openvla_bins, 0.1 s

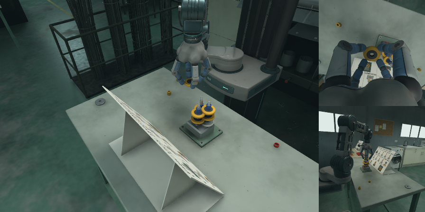R 121 -101 816, 6 76 65, 11 64 -76, 48, tips 0 -34 157, 34 0 157, 0 33 157, -33 0 158. Base. Camera 1503, -6 -76 -65

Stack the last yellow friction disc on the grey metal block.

133 133 119 129 127 128 53 128 128 128 128 128 128 128 128 128 128 128 128 128 128 128
